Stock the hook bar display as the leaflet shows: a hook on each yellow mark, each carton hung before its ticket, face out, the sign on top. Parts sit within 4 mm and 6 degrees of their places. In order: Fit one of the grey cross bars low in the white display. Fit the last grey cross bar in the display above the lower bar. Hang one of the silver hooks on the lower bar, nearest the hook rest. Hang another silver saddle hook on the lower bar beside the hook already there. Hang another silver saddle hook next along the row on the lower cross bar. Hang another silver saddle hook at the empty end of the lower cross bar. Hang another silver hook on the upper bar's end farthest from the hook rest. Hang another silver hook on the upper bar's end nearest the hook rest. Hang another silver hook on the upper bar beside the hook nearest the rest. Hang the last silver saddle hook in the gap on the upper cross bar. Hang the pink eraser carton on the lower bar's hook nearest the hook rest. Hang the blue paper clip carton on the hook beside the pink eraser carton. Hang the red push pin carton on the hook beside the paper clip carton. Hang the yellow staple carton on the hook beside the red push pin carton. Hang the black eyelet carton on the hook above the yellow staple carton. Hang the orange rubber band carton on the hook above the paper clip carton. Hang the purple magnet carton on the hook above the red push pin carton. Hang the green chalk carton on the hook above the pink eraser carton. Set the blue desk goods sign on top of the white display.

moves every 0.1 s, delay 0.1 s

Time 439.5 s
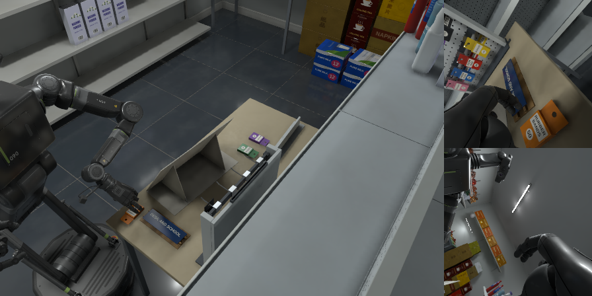C544 R371689368564535568481421558063t515508624i524586625m507586625r490540566l478539559e282713348 L404799471517595526416500555064t515493624i524414626m507414626r490459566l479461560e400737546

L500520501
L499517501499500500500
L500515500
L500509501
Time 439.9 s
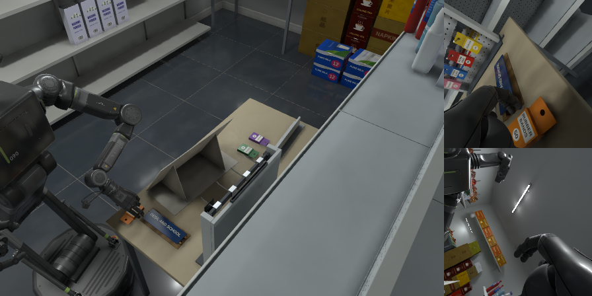C544 R371689368564535568481421558063t515508624i524586625m507586625r490540566l478539559e282713348 L404807471516595526416500554064t515493624i524414626m507414626r490459566l479461560e398740546

hold
hold
hold
Lt500495500i501504500m500505500
hold
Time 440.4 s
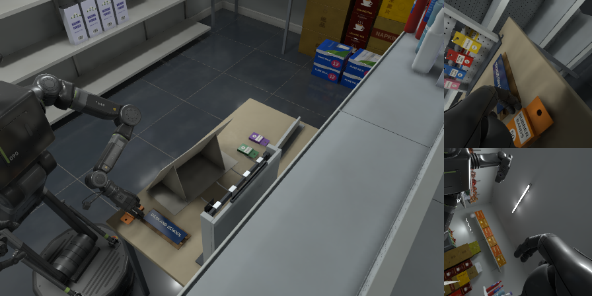C544 R371689368564535568481421558063t515508624i524586625m507586625r490540566l478539559e282713348 L404809470517595525416501554063t515493624i523415626m507414625r490459566l479461560e397741546

Lt500495500i501504500m500505500
Lt500496500i501505500m500505500
Lt500496500m500505500
Lt500496500m500505500
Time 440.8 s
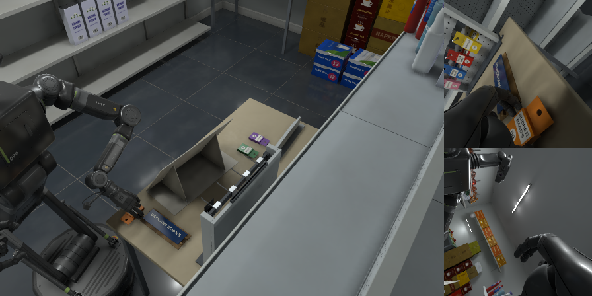C544 R371689368564535568481421558063t515508624i524586625m507586625r490540566l478539559e282713348 L404809470517595525416501554053t515487624i523416625m506421626r490459566l479461560e397741546

Lt500496500i500505500m500506500
Lt500501500m500501500
Li500505500
L499501502i500505500m500499499
hold
Li500505500
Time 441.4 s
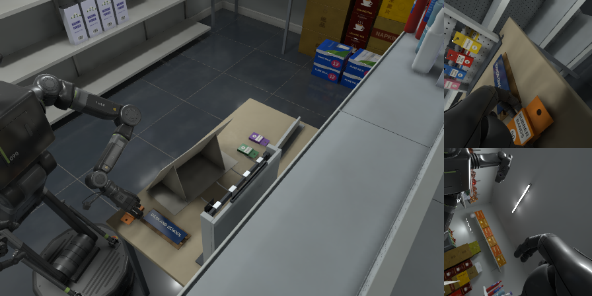C544 R371689368564535568481421558063t515508624i524586625m507586625r490540566l478539559e282713348 L404809470517595525416501554051t515487625i523419625m506423626r490459566l479461560e397741546

hold
Li501505500
hold
Li501505500
Li500505500
Li500505500
Li500506500
hold
Lt500495500i500502500m500502500r500500499l500500499
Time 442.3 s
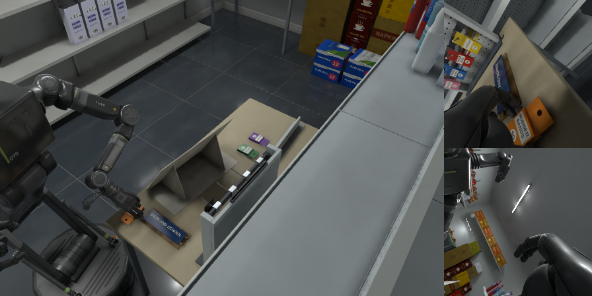C544 R371689368564535568481421558063t515508624i524586625m507586625r490540566l478539559e282713348 L404808470517595525416501554049t515487625i524424626m506422625r490459566l479461560e397741546

Lt501490499i500504499m500504499r500500497l500500498
Lt501486499i500506499m500505499l501500497
Lt501488499r500500497
Li500509499m500506499r500500497l501499497
Lt500489498i500508499
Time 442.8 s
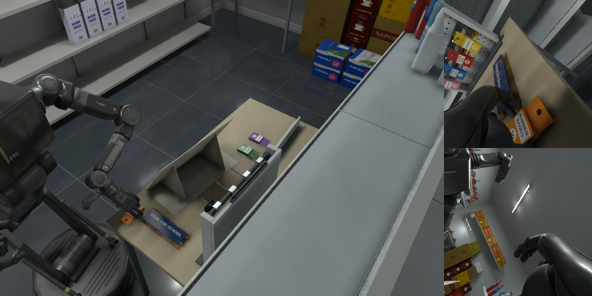C544 R371689368564535568481421558063t515508624i524586625m507586625r490540566l478539559e282713348 L404808470517595525416501554045t515484625i524424626m507424625r490459563l479461557e397741546

Lr500500497l500500498
Lr500500497l500500498
hold
Lr500499497l500499498
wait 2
L499491502500499500500r499499498l500499499
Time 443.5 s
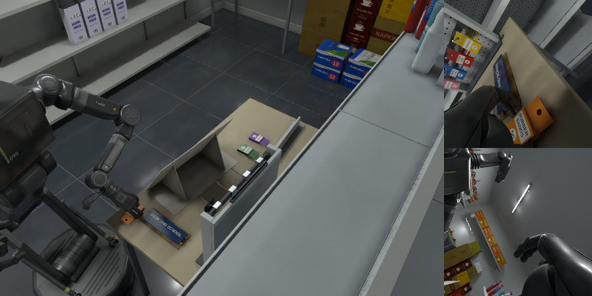C544 R371689368564535568481421558063t515508624i524586625m507586625r490540566l478539559e282713348 L404808470517595525416501554045t515484624i524424626m507424625r491459558l479460553e397741546

L501482502498499499500e505493503
L507480501493498495500e503493508
L511486501489497492500e499497512
L513490501485495489500e494502514
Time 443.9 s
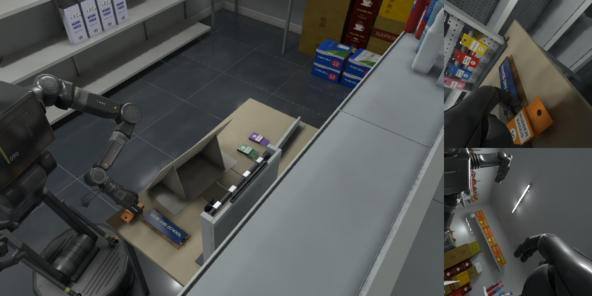C544 R371689368564535568481421558063t515508624i524586625m507586625r490540566l478539559e282713348 L405804470519596521415505553045t515484624i524425626m507424625r490458556l478459552e399739547

L514490500484495488500e493504513
L514490499484495488500e493504511
L515489498483495488500e493505508
L516488496483494487500e494506505
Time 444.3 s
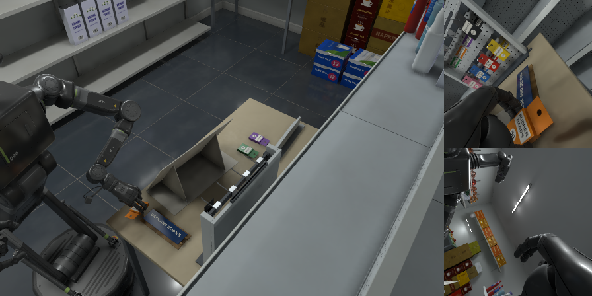C544 R371689368564535568481421558063t515508624i524586625m507586625r490540566l478539559e282713348 L411800469533594503415528544045t515484624i524425626m507424625r490458556l478459552e396740552

L517487496484494487500t502488499r500499499l500499499
L518486494484493488500
L518485493484493488500
L519484492483493488500
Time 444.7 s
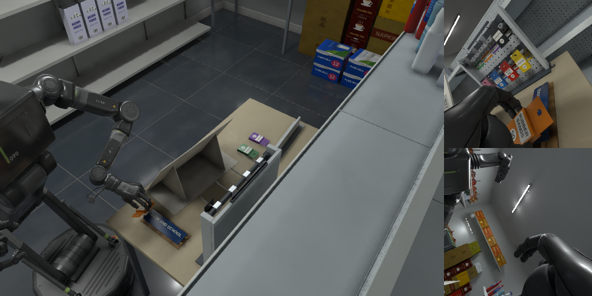C544 R371689368564535568481421558063t515508624i524586625m507586625r490540566l478539559e282713348 L419794466549586486418551528045t515485624i524425626m507424625r490457556l478458551e394743554

L520482491483493488500
L521480489484492489500e500506486
L522478487484492490500e501505482
L525474485484491490500e502504479
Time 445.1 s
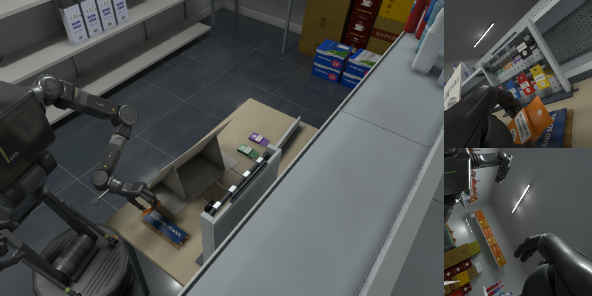C544 R371689368564535568481421558063t515508624i524586625m507586625r490540566l478539559e282713348 L427787462563573474426567506045t516485625i524425626m507425625r490457555l478458551e392746550

L528472484483491491500e502504477
L531468482483490492500e504503474
L533465481482490494500e505500471
L537461481482490497500e507496471
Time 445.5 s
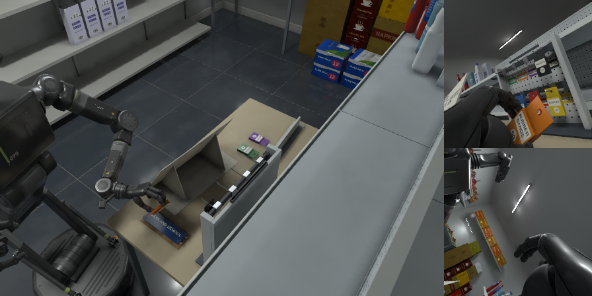C544 R371689368564535568481421558063t515508624i524586625m507586625r490540566l478539559e282713348 L439776455575558468435574482045t516485625i524425626m507425625r490457555l478458551e393747542

L539460484483490500500e509492473
L542461489483491503500e510490477
L544462494482492506500e510487482
L545467503482493508500e510486490
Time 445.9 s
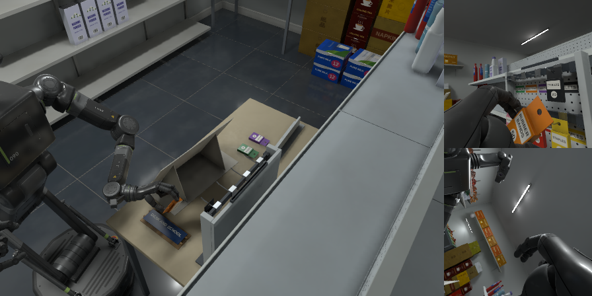C544 R371689368564535568481421558063t515508624i524586625m507586625r490540566l478539559e282713348 L454761448580549466440567456045t516485625i524425626m507425625r490457555l478458551e397745531

L544472510482494509500e510486497
L543479518482495510500
L541482524482496511500
L541487530482496511500
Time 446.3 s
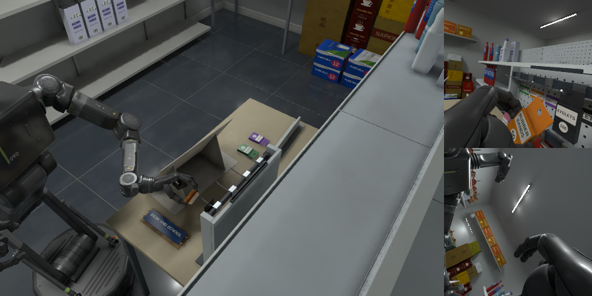C544 R371689368564535568481421558063t515508624i524586625m507586625r490540566l478539559e282713348 L472750450577549460438546436045t516485625i524425626m507425625r490457555l478458551e400739529

L540491534482496510500e505490516
L539496539483496510500e504491519
L537498540483496510500e503492520
L532501537485497509500e502495517
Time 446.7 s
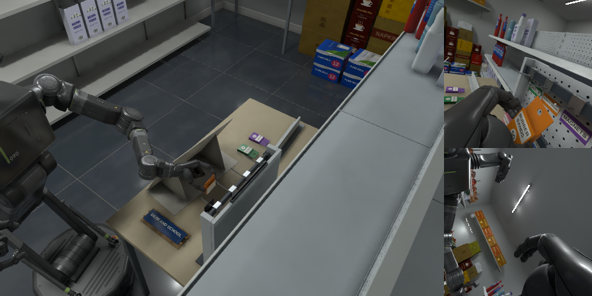C544 R371689368564535568481421558063t515508624i524586625m507586625r490540566l478539559e281712348 L488746462572550452437520425045t516485625i524425626m507425625r490457555l478458551e402736536

L525502532487497506500e501495514
L513501520493498503500e500497508
L504500508
hold
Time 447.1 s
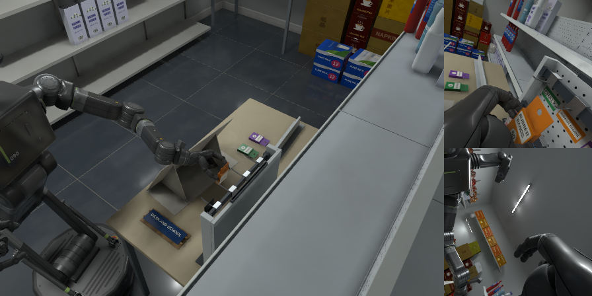C544 R371689368564535568481421558063t515508624i524586625m507586625r490540566l478539559e281712348 L499747474570548446439500421045t516485625i524425626m507425625r490457555l478458551e403734541

hold
hold
hold
hold
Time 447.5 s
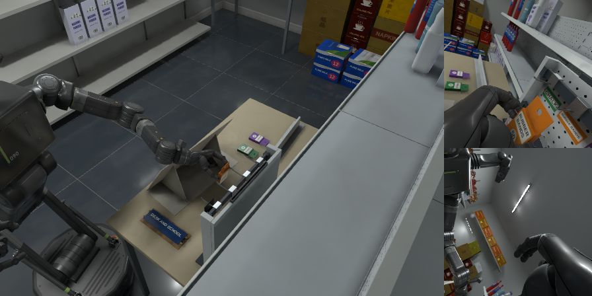C544 R371689368564535568481421558063t515508624i524586625m507586625r490540566l478539559e281712348 L499747474570548447439500421045t516485625i524425626m507425625r490457555l478458551e403734541

hold
L499498502
hold
L499499502
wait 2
L503492498
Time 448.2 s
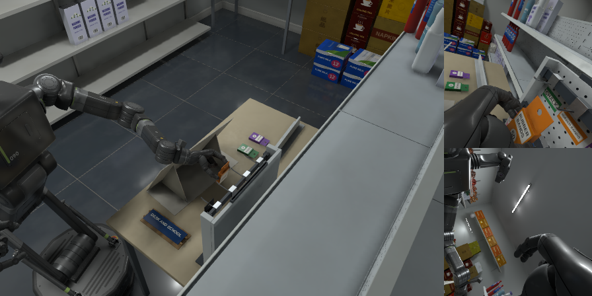C544 R371689368564535568481421558063t515508624i524586625m507586625r490540566l478539559e281712348 L499747474570548447439501421045t516485625i524425626m507425625r490457555l478458551e403734541

L507486496500500499500
L509486494
L509494494
L508499494
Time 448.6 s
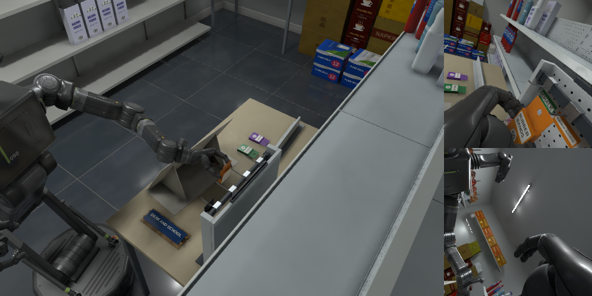C544 R371689368564535568481421558063t515508624i524586625m507586625r490540566l478539559e281712348 L501744472570547447439501421045t516485625i524425626m507425625r490457555l478458551e404732539

L509502494
L509503494
L509503494
L510502492
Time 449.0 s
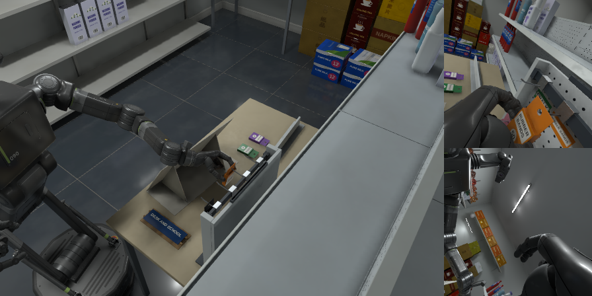C544 R371689368564535568481421558063t515508624i524586625m507586625r490540566l478539559e281712348 L505744469570547447439501421045t516485625i524425626m507425625r490457555l478458551e405731534

L512502491
L511502492
L508502495
L504501498
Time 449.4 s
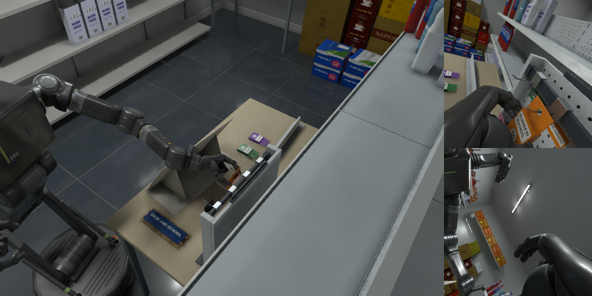C544 R371689368564535568481421558063t515508624i524586625m507586625r490540566l478539559e281712348 L510746465570547447439501421045t516485625i524425626m507425625r490457555l478458551e406730527

hold
hold
hold
Lt500494499i499504499m500502499
Lt500501500i500501500m500501500
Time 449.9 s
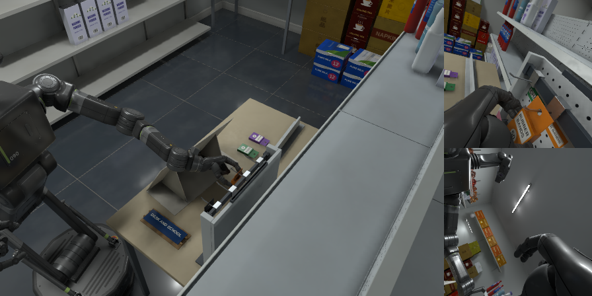C544 R371689368564535568481421558063t515508624i524586625m507586625r490540566l478539559e281712348 L511746465570547447439501421045t515485624i524425626m507424625r490457555l478458551e406729525

Li500499500m500499500
Lt500501500i500498500m500498500
Lt500501500i500497500m500497500
Lt500502500i500497500m500497500
Lt500507500i500491500m500492500r500501504l500502503
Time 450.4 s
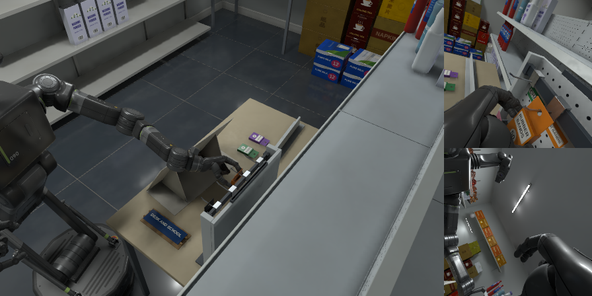C544 R371689368564535568481421558063t515508624i524586625m507586625r490540566l478539559e281712348 L511746464570547447439501421050t515487624i524422626m507422625r490457555l478458551e406729525

Lt500505500l500501503
Li500495500r500502507l501502506
Lr500501504l501501503
Lr500500502
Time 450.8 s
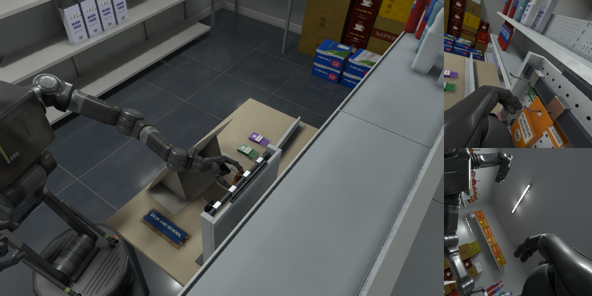C544 R371689368564535568481421558063t515508624i524586625m507586625r490540566l478539559e281712348 L511746464570547447439501421063t515492625i524414626m507415625r490459561l478460555e406729525

Lr500500502l500500502
hold
Lm499500500r500500502
Lr500500502l500500502
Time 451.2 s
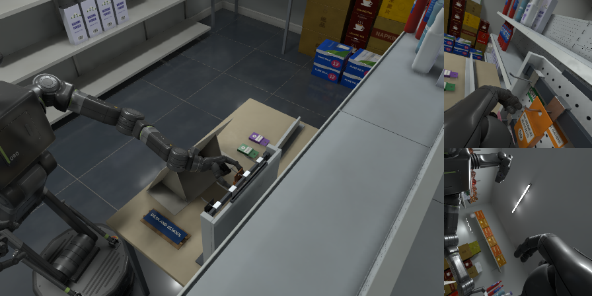C544 R371689368564535568481421558063t515508624i524586625m507586625r490540566l478539559e281712348 L511746464570547447439501421063t515493624i524414626m507415625r490459564l478460558e406729525

hold
hold
Lr500501501l501501501
hold
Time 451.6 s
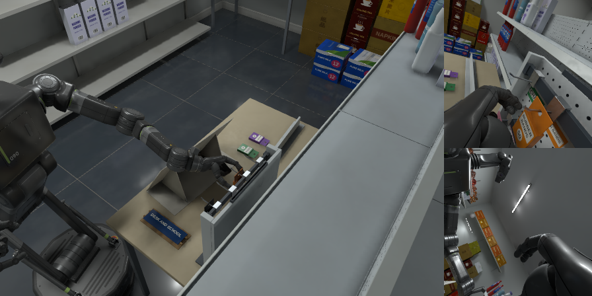C544 R371689368564535568481421558063t515508624i524586625m507586625r490540566l478539559e281712348 L511746464570547447439501421063t515493624i524414626m506415625r490459565l478460559e406729525

hold
hold
hold
hold
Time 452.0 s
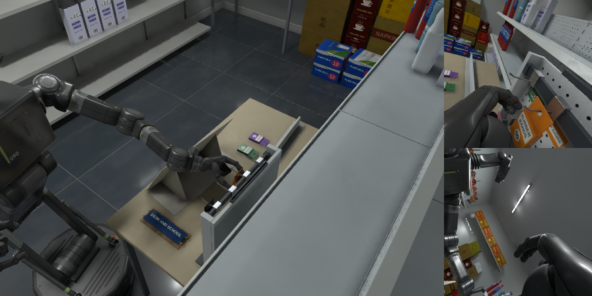C544 R371689368564535568481421558063t515508624i524586625m507586625r490540566l478539559e281712348 L511746464570547447439501421063t515493624i524414626m506415625r490460566l479461560e406729525

hold
L490492509e500501516
L479485517e499503531
L469481525500501504500
